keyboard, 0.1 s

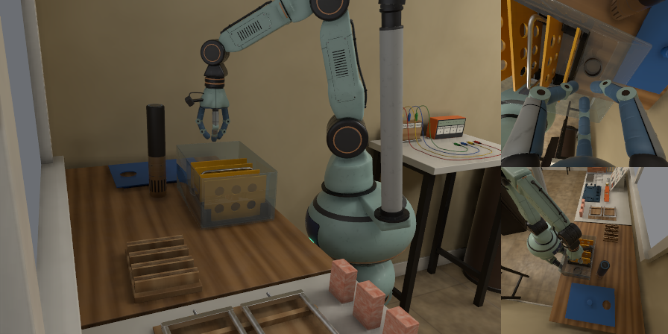R -100 353 1296, -1 100 0, -18 -1 98, 21, tips 0 -19 146, 16 10 146, -16 9 146. Base. Camera 553, 1 33 94, 100 -4 0

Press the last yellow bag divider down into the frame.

> d5 f11 s8 q3
